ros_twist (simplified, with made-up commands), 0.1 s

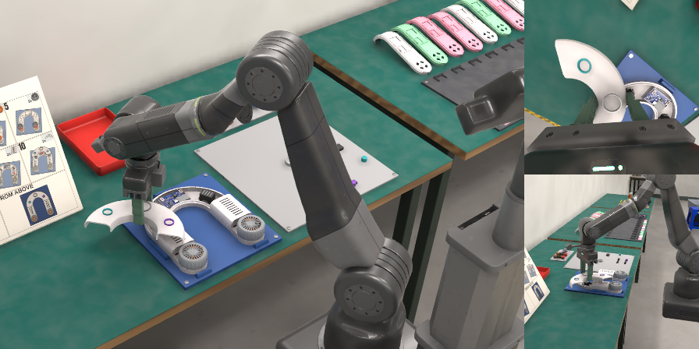R 528 192 73, 0 0 -100, 67 -75 0, 53. Base. Camera -643 893 1259, 59 -51 -62, -62 -78 6

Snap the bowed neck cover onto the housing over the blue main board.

twist: {linear: {x: 0.064, y: -0.136, z: -0.002}, angular: {x: -0.01, y: -0.01, z: 1.17}}
gripper: {position: 0.051}
cmd_vel: {linear: {x: 0.000, y: 0.000}, angular: {z: 0.00}}
